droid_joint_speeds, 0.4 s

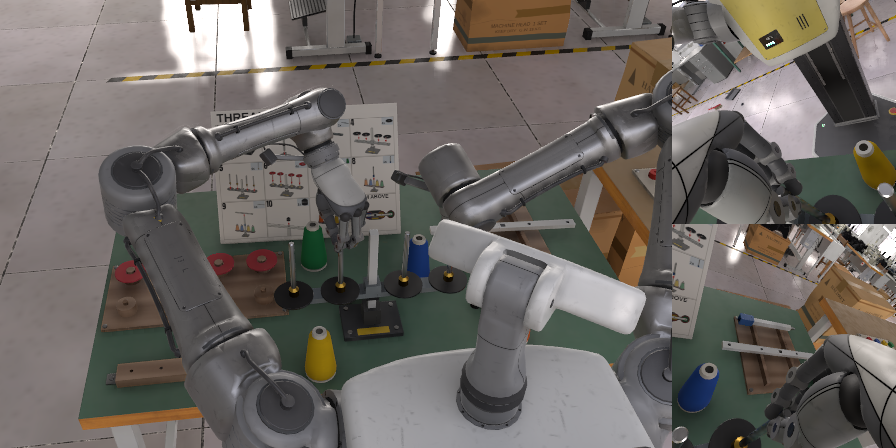R joints 115 52 -100 133 81 -90 141, 553 -112 221, 0 1 -100, 77 -64 -1, 0, tips 18 45 134, 27 58 136, 6 55 134, -11 47 60. L joints 99 51 -80 93 143 -87 -87, 557 99 222, 0 -1 -100, 84 54 0, 0, tips 17 -43 133, 26 -58 135, 7 -57 135, -11 -47 60. Torso joints 560. Base. Camera -358 210 1028, 76 -9 -64, -12 -99 -1

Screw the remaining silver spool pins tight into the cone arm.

[0.03, -0.07, 0.00, -0.07, 0.15, -0.07, 0.18, 1.00, 0.000, 0.000, 0.000, 0.000, 0.000, 0.000, 0.000, 0.000, 0.000, 0.000, 0.000, 0.000, -0.01, -0.07, 0.04, -0.07, -0.01, -0.16, -0.15, 1.00, -0.002, 0.007, 0.004, 0.001, -0.001, 0.002, 0.000, -0.004, 0.001, 0.000, 0.000, 0.000, -0.001, 0.000, 0.000, 0.000]
